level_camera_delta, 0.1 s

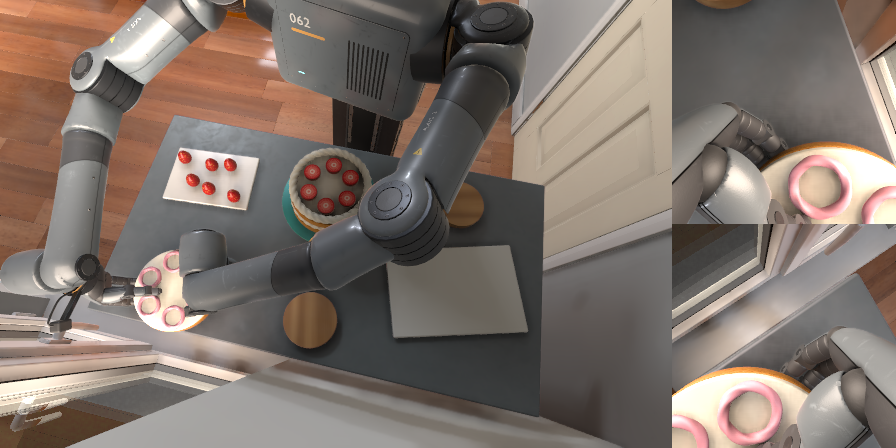R -415 756 97, 74 67 7, -67 74 -6, 44, tips 17 13 124, 26 77 125, 6 71 125, -15 72 121. L -293 755 113, -74 67 -7, -67 -74 -7, 41, tips 17 -17 123, 26 -77 124, 6 -73 124, -15 -75 121. Base. Camera 1614, 0 95 33, 100 0 0

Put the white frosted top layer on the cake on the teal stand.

R500499500500500500482t500507499i500494499m500497499r500498500 L500500500500500500483t500493499i500505500m500504499r500502499 B500500500
